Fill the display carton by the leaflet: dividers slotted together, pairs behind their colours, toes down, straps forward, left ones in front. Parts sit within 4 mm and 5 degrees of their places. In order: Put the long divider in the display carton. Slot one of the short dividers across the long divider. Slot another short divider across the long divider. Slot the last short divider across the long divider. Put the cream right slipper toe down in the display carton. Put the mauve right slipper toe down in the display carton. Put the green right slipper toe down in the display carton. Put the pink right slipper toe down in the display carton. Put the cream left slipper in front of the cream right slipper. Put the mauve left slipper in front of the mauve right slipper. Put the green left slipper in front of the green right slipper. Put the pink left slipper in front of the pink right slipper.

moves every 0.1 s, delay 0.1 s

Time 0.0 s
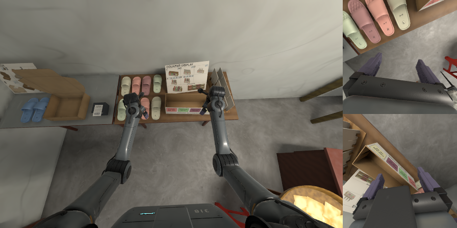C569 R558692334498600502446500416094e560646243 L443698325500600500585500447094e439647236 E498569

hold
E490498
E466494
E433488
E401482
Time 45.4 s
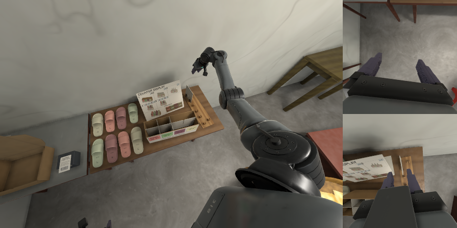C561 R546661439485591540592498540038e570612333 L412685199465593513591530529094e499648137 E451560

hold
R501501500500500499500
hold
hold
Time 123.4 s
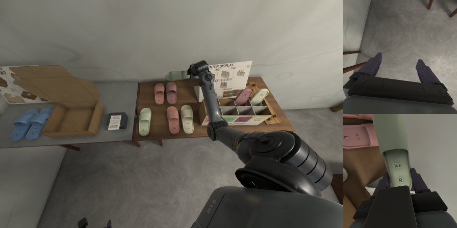C561 R533651423488575565486434573059e561642305 L412685199465593513591530529094e499648137 E451560

R501479505510478482500
R502479505510479482500
R502479505511479482500e513495506
R502479505511479481500e515494506
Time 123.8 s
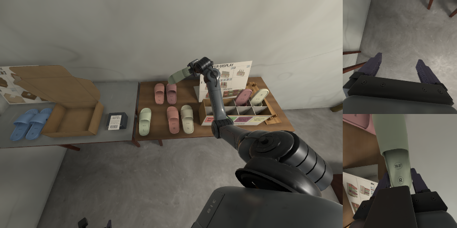C561 R534642425485568572446434551059e567640308 L412685199465593513591530529094e499648137 E451560

R502478505511480481500e519492508
R502478506511481481500e522490509
R502478506512481480500e524488508
R502477505512482479500
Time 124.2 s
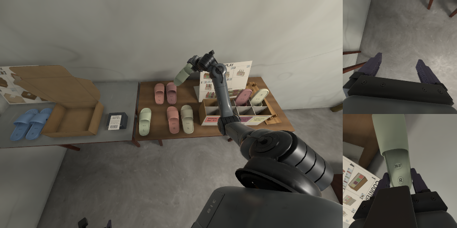C561 R535632427481560578416449520059e577636312 L412685199465593513591530529094e499648137 E451560

R502477505512483479500
R502476506512483479500
R502475506512483479500
R503475506512485479500e523481509
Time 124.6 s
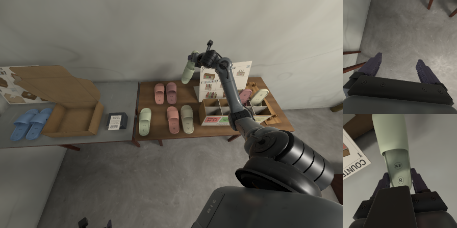C561 R536622429479552583403479488059e590628316 L412685199465593513591530529094e499648137 E451560

R503476505509490485500e514484508
R503478504505494492500e506487508
R502486503
hold
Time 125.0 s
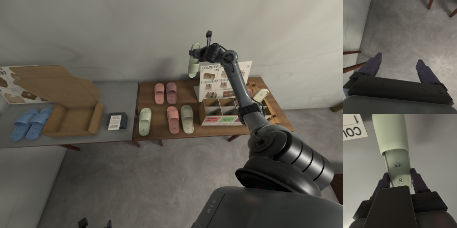C561 R537612431477547585404500473059e593622319 L412685199465593513591530529094e499648137 E451560

R500500500500500500500
hold
B499501499
R500500500 B493505493
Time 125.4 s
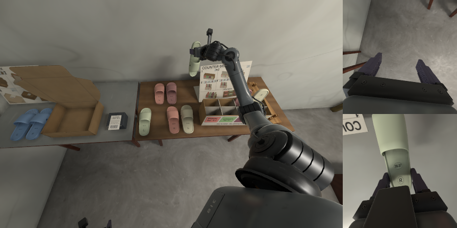C561 R537612432476547585404500473059e594622319 L412685199465593513591530529094e499648137 E451560

B483513482
B472523469
B463531459
B458535453
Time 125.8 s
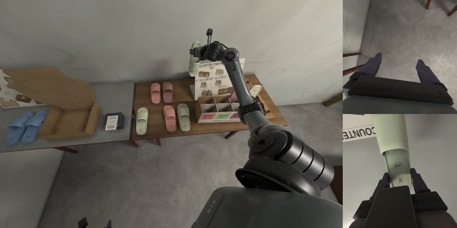C561 R537612432476547585404500473059e596622315 L412685200465593513591530529094e498648134 E451560

B456537451
B458535454
B463531459
B472523468
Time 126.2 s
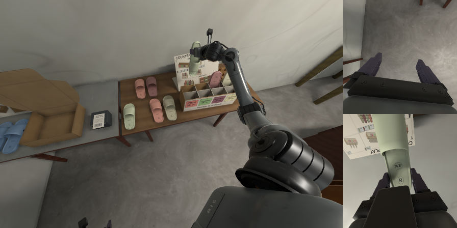C561 R537612431476547585404500473059e595622316 L412685199465593513591530529094e498648135 E451560

B483514480
B494505493
hold
hold
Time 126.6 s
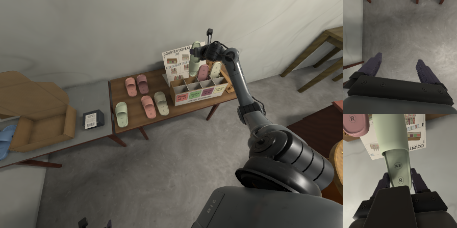C561 R537612431476547585404500473059e593622320 L412685199465593513591530529094e499648137 E451560

hold
hold
hold
hold
